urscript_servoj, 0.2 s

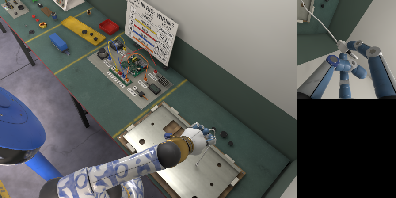R joints 5 -27 -20 113 17 44 -33, 432 -145 1301, 81 -3 -59, 59 0 81, 23, tips 0 29 103, 15 1 147, -15 0 147. Torso joints 522. Base. Camera 14 -293 2118, 38 41 -83, 73 -68 0
servoj([0.0913, -0.4690, -0.3548, 1.9649, 0.2885, 0.7653, -0.5811])
rq_move(214)
set_thumb([0.000, 0.029, 0.103])
set_index([0.015, 0.001, 0.147])
set_middle([-0.015, 0.000, 0.147])
set_torso([0.522])
set_base([0.000, 0.000, 0.0000])

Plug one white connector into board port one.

servoj([0.0930, -0.4705, -0.3504, 1.9661, 0.2866, 0.7644, -0.5778])
rq_move(240)
set_index([-0.002, -0.001, 0.139])
set_middle([0.002, -0.001, 0.140])
set_base([0.000, 0.002, 0.0001])
